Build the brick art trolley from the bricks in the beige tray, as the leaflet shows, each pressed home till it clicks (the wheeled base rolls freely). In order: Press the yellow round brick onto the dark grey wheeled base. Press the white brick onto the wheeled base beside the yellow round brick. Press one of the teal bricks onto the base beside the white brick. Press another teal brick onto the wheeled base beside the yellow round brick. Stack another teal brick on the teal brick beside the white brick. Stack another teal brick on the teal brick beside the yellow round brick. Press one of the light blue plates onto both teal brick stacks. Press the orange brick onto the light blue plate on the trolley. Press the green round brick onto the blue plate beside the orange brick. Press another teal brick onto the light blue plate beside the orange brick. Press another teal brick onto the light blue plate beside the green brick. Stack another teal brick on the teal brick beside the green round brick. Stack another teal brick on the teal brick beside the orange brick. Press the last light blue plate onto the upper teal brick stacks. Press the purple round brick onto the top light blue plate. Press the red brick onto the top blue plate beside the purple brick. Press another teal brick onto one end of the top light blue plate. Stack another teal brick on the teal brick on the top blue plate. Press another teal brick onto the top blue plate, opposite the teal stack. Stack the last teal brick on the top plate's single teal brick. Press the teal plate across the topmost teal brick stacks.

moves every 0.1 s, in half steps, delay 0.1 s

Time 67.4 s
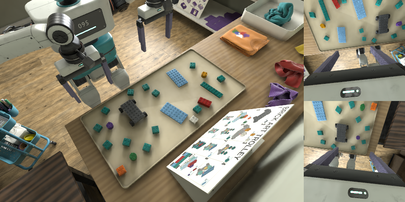C557 R440632345500600500422500438128e367577330 L500626406500600500422500437128e519571477

hold
B500500505
B500500517
B500500534
R503500502 L501500503 B500500549
B500500559
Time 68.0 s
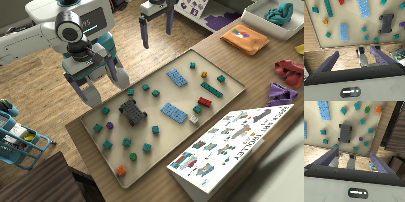C557 R447632348500600500427500432128e374577329 L503626413500600500427500432128e517571484

L501500503 B500500565
B500500566
B500500562
B500500553
B500500541
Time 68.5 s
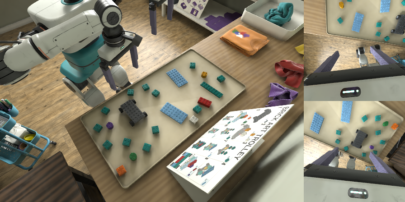C557 R470632364500600500445500416128e403577327 L508626440500600500445500416128e505572512

B500500526
R498500499 L499500497 B502500510
L500500496 B511500500
R499500497 B526500498
B539500499
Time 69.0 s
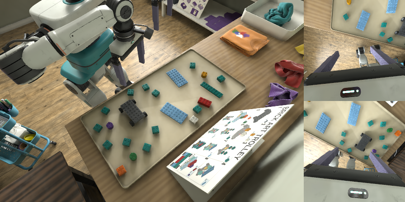C557 R477632367500600500450500413128e415577327 L510626445500600499451500413128e501572520

B545500500
B543500500
B532500500
B515500500
B502500494
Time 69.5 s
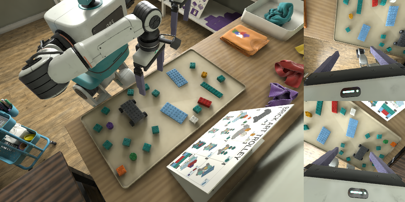C557 R496632356500600500450500413128e433577316 L530626434499600500451500413128e520572509

B497500481
B498500466
R500502496 B500500452
L499500497 B500500441
R498500499 B500500435
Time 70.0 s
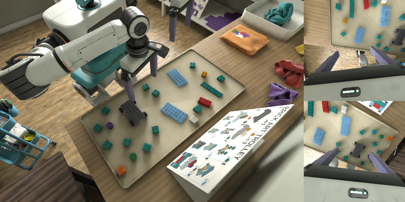C557 R485632348500600500440500420128e422577315 L528626422500600500441500419128e527572498

B500500432
L501500498 B501500432
R500500500 B501500437
L500500500 B500500445
B500500456
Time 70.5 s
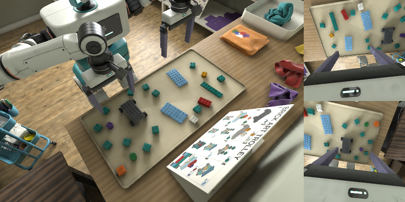C557 R461632333500600500422500437128e391577318 L521626394500600500422500437128e539571468

L501500503 B500500470
R502500501 B500500486
R503500502 L502500504
hold
L500500500
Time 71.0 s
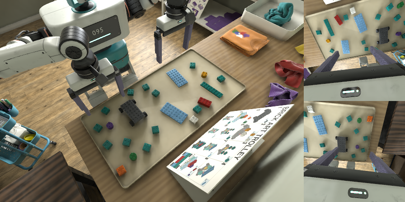C557 R453632331500600500418500443128e380577321 L517626387500600500418500443128e542572457

hold
hold
hold
R494506501 L511508505
R488514504500498500500 L526518512500498500460
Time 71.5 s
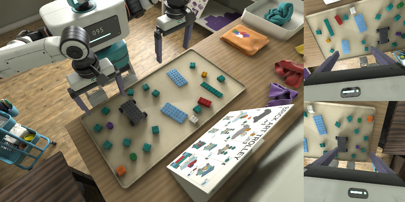C557 R453632331500600500418500443128e380577321 L518626387500600500418500443128e542572457

R477526509500494500500 L547532523500494500460
R468536513500492500460 L565544532500492500460
R460544515500488500460 L574552537500490500500
R454550516500484500460 L575554538501488498460e513542551
R452554517500482500500 L575556535501488498460e509540546
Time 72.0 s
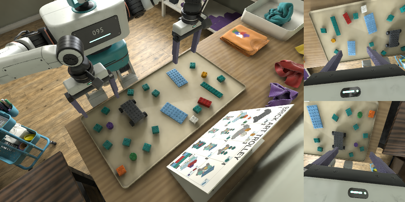C557 R444643334500600499424500435120e370583318 L536639396499600500423499436088e547583469

R451554518502482501460 L573558534500488500460e507540542
R453554518502482501460 L573562534500488500500
R452554519502480501468 L570564535501486498500
R451552518500480500500 L567570533501486498500
R452552517500480500500e459524505 L562572530499488497500
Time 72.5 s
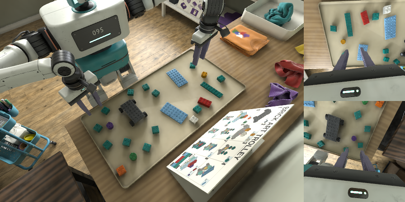C557 R430658339501600500437500423048e358592318 L555657405499600500431499427048e548595480

R457550515499480502500 L557578526499488497500
R460544515499484502500 L549580524501488498500
R466536512502488501500 L534576517500492500500
R475528510502492501500 L521566508498494499500
R482518505500494500500 L510548504
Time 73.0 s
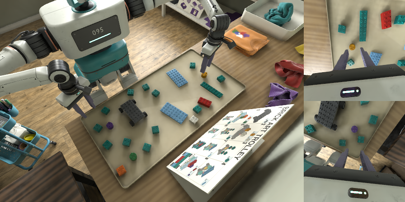C557 R421669343500600500448500415048e350597319 L566676411499600500438499422048e548601483

R489510502 L503528502
R494506501 L500512500
R499502502
hold
hold
hold
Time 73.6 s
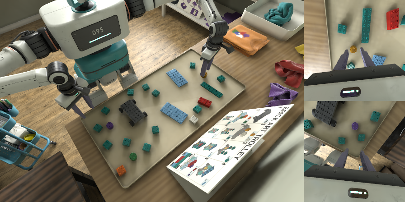C557 R419671344500600500449500414048e347599319 L567682411500600500439500421048e548603483

L502500501500490500500
L503504502500478500500
L504512505500474500500
L504518505501476498500
L502524504501486498500
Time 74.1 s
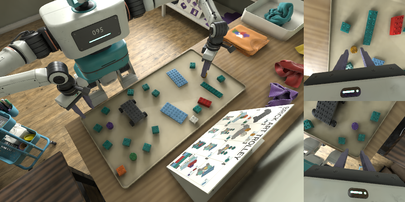C557 R419671344500600500449500414048e347599319 L568683412500600500452500412048e548604484

L500526500500496500460
L498520499499500502460
L500512500500500500460
hold
L500500500500500500467
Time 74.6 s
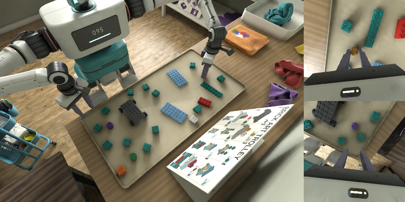C557 R419671344500600500449500414048e347599319 L568688412500600500455500410031e549605483

L500500500
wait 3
L498488499
L492474495500502500500
L468466482500506500500
L442464468500508500500
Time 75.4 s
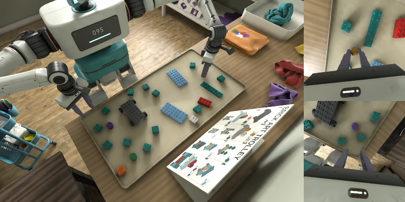C557 R419671344500600500449500414048e347599319 L566685411500600500454500411030e549604483

L422466455500510500500
L412472449500510500500
L407478448502510501500e508470446
L405480447501510503500e506468435
L405482445499510502500e503470431
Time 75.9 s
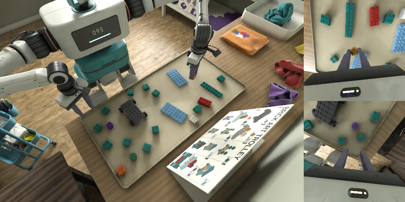C557 R419671344500600500449500414048e347599319 L546677399501600500447501415030e550599473

L405486445499510502500e499468426
L405488447499512502500
L405488445499512502500
L405490445499510502500
L407492446499510502500e475476409
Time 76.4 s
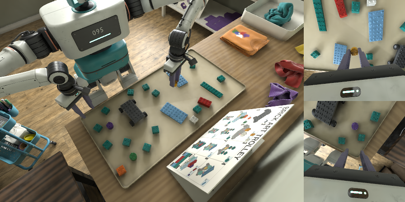C557 R419671344500600500449500414048e348599319 L517673383501600500438501422030e548589446

L407492446499510502500
L404494446499510502500
L405496445499510502500
L405498445499510502500e447490412
L405500445499510502500
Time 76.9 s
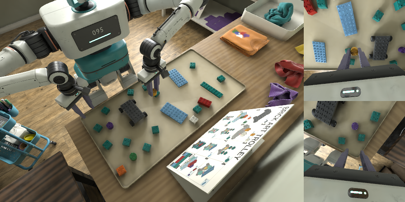C557 R419671344500600500449500414048e348599319 L493671369501600500431501427030e540586424

L408504447497510501500
L417508452498510499500
L425512457500510500500
L442518468499508502500e456508458
L460522477497506501500
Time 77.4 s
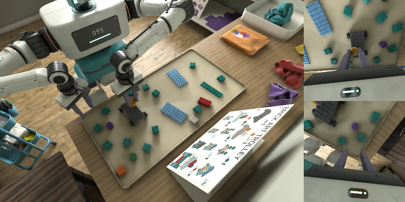C557 R419671344500600500449500414048e348599319 L469673355501600501424502434030e523587403

L480520487497504501500
L493518493
hold
L502502501
hold
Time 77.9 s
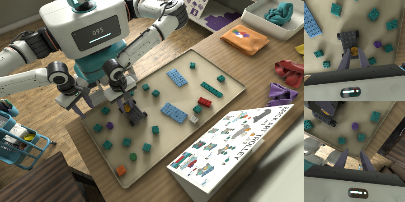C557 R419671344500600500449500414048e347599319 L463678352500600500423500437030e518589398

hold
L500500500
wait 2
L500504500502502501500
L502506501502504501500
L502506501
L500506500
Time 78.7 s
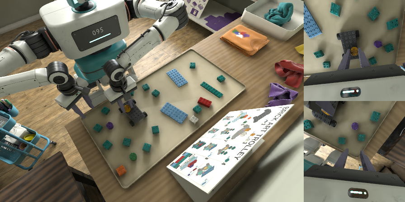C557 R419671344500600500449500414048e347599319 L463678352500600500422500438030e518590398

L499506502
L500508500
L500514500
L500520500
L499524502
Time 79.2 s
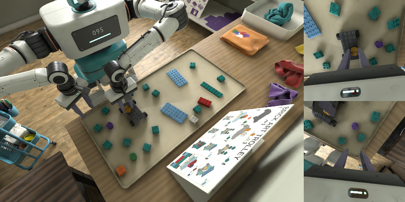C557 R419671344500600500449500414048e347599319 L463680352500600500422500438030e518591398

L499522502
L499518502
L499514502
hold
hold
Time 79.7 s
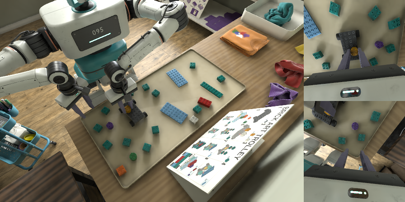C557 R419671344500600500449500414048e347599319 L463680352500600500422500438030e518591398

L499508502500500500518
L499502502
hold
hold
hold
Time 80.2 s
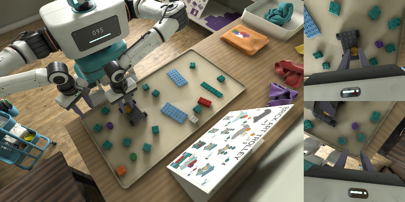C557 R419671344500600500449500414048e347599319 L463680352500600500422500438030e518591398

hold
hold
hold
R502502497 L501486498
R503502495 L504474498
R506504490 L518468497
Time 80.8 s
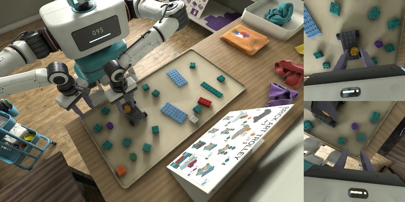C557 R419671343500600500449500414048e347599319 L463678352500600500422500438048e519591398

R511508486 L541470495500498500500
R515512481500498500500 L569478489500496500500e533490530
R517514477 L590486486500496500500e540494537
R519516474 L598492484500496500500
R520518472 L599498485500496500500
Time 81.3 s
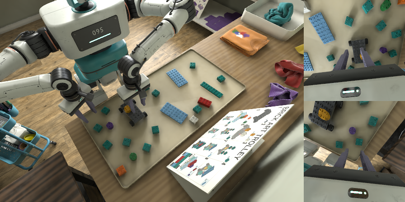C557 R422674338500600500450500413048e350600318 L480672349500600500423500436048e526588405

R516518475500498500500 L599504485501494498500
R514518478 L599506485
R512518481 L599508485500496500500
R510518488e509498496 L599510485500496500500e519512519
R507514493 L599512485501496498500
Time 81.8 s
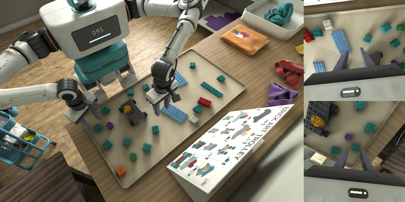C557 R427679332500600501451500413048e353602317 L508674345499600500426500433048e535593413

R503512495 L598512484498496499500
R501510498 L597516485498494499500
R501504498 L595518484
R500502500 L581520487501496498500
L564520488
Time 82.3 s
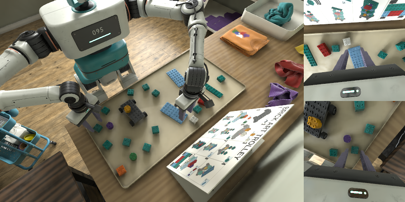C557 R427682331500600500451500413048e354602316 L537678341499600501429500429048e538600415

L541518491498498499500
L522514495498498499500
L510508499
hold
hold
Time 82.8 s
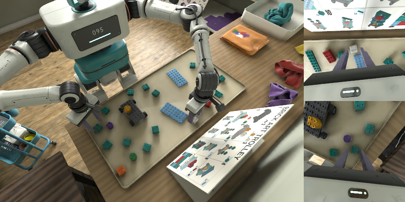C557 R427682331500600500451500413048e354602316 L543682340500600500430500429048e538603414

hold
hold
R499512497500498500500 L502512501
R499524497 L504524500500498500500e498504499
R499528497500498500500 L504530500
R501526498500498500460 L502526501500500500460
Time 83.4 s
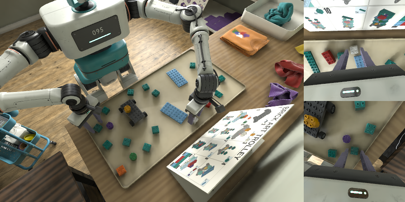C557 R427685331500600500452500412048e355603316 L544685340500600500431500428048e537603414

R500518500500500500460 L500520500500500500460
R500512500500500500460 L501510498500500500460
L500504500500500500464
R500500500500500500461
R500500500
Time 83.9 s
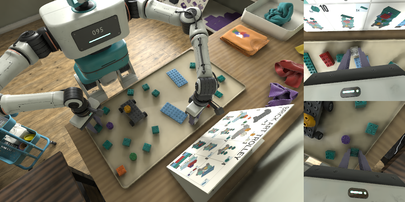C557 R427689331500600500452500412030e355605316 L544688340500600500431500428031e537605413

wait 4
L497488501
L492472502
L466458505500502500500
L437454510500504500500
L413458514500504500500
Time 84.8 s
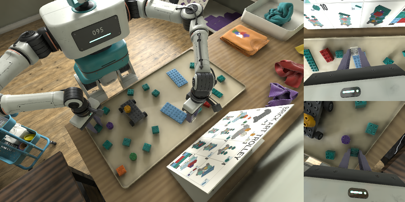C557 R427689331500600500452500412030e355605316 L538682341500600500430500429031e538602414

L401464515502504501500e493462503
L397470518502506501500
L395476516502506501500
L395480516502506501500
L395482516
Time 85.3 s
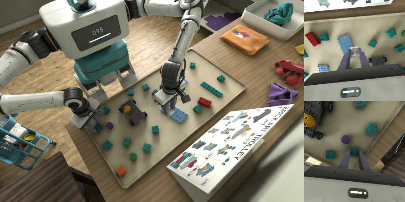C557 R427689331500600500452500412030e355605316 L508673346501600500426501433031e535592414

L393484515499504502500e473476478
L397490518499506502500e470476476
L408494515502506501500
L419498513502504501500
L437504510501504503500
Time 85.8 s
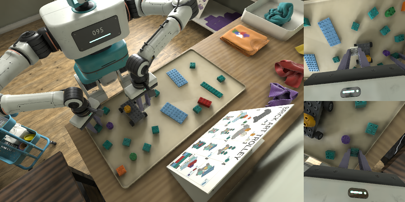C557 R427689331500600500452500412030e355605316 L483670349501600500423501436031e529587408

L454508506
L473512505
L489514502
hold
hold
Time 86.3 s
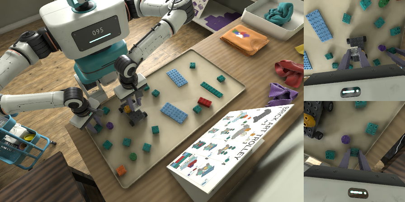C557 R427689331500600500452500412030e355605316 L474673351500600501422500437031e525588404

hold
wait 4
L501514498
L502526501
L500526500
L500520500
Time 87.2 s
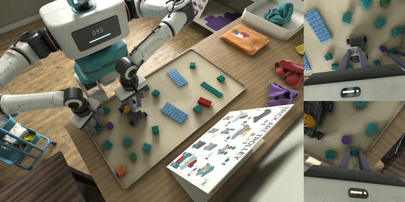C557 R427689331500600500452500412030e355605316 L474676351500600501422500437031e525590404

L500514500
L500510500
L500506500
L500506500
L500514500e497498498
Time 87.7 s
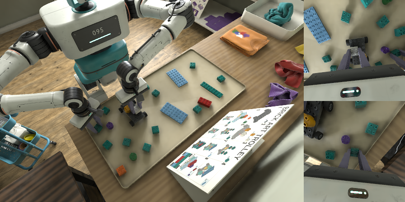C557 R427689331500600500452500412030e355605316 L474679351500600500422500437031e525592403

L500522500e496502495
L499528502e497512493
L499530502
R501502498500500500500 L499526502
R501500498 L499522502500502500500
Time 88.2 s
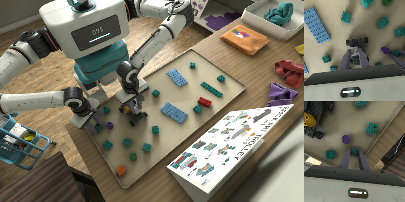C557 R427689331500600500452500412030e355605316 L475679351500600500423500437030e524591403

hold
L498520503
hold
hold
L499510502
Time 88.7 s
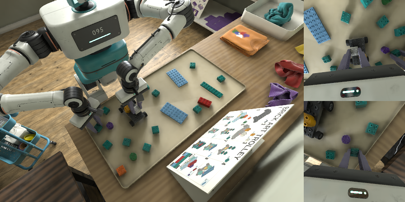C557 R427689331500600500452500412030e355605316 L474679351500600500422500437030e525591403

L499498502
L500494500
L500492500
hold
hold
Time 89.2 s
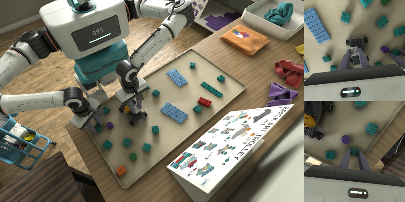C557 R427689331500600500452500412030e355605316 L474678351500600500422500437030e525591403

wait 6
L499502502
L499504502
L500506500
L500506500
L500504500
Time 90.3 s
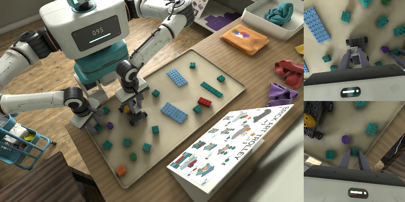C557 R427689331500600500452500412030e355605316 L474679351500600500422500437030e525591403

L502502501
hold
L500502500
L498504499
L498512499
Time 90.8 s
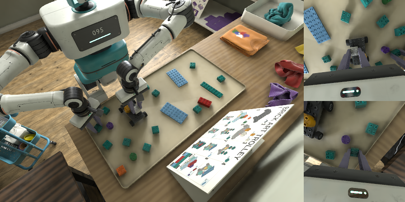C557 R427689331500600500452500412030e355605316 L474680351500600500422500437030e525591403

L499520502
L499522502
L499522502
L500518500502500501500
L499514502
